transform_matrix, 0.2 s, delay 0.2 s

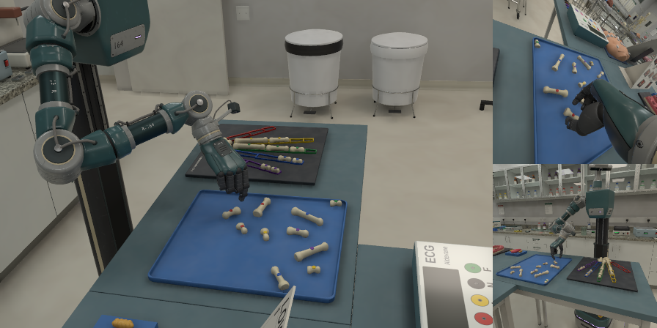R 472 -100 56, 0 2 -100, 93 -35 0, 18, tips 15 24 124, 15 70 125, 7 43 74, -10 40 66, -21 39 60. Base. Camera 1037 -984 687, -45 76 -47, 87 48 -6
matrix: 0.355 0.935 0.004 0.472 0.935 -0.355 0.017 -0.100 0.018 -0.002 -1.000 0.056; gripper: 0.018; thumb: 0.015 0.024 0.124; index: 0.015 0.070 0.125; middle: 0.007 0.043 0.074; ring: -0.010 0.040 0.066; little: -0.021 0.039 0.060
base: 0.000 0.000 0.000

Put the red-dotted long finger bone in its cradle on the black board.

matrix: 0.505 0.863 -0.005 0.470 0.863 -0.505 0.007 -0.125 0.004 -0.008 -1.000 0.039; thumb: 0.015 0.023 0.124; middle: 0.007 0.044 0.073
